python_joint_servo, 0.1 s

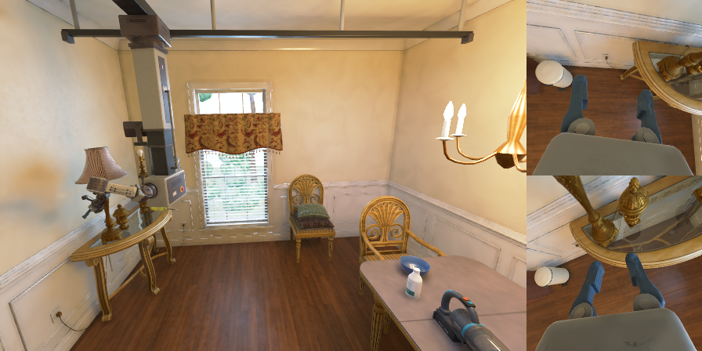R joints 139 59 47 134 58 23 156, 416 -257 433, 69 0 -73, 1 -100 1, 32. L joints 144 55 40 134 53 22 157, 417 257 432, 68 0 -73, -2 -100 -1, 72. Torso joints 656. Base. Camera -889 1495 1006, 10 -97 -24, -99 -10 -2
right.servo_j([2.424, 1.025, 0.812, 2.338, 1.010, 0.409, 2.731])
right.gripper.move(0.032)
left.servo_j([2.508, 0.962, 0.692, 2.331, 0.932, 0.386, 2.743])
left.gripper.move(0.072)
torso.move(0.656)
base.move(0.000, 0.000, 0.000)

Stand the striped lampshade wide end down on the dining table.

right.servo_j([2.424, 1.023, 0.812, 2.340, 1.012, 0.409, 2.735])
left.servo_j([2.510, 0.966, 0.691, 2.336, 0.933, 0.388, 2.743])
base.move(0.041, -0.008, -0.109)
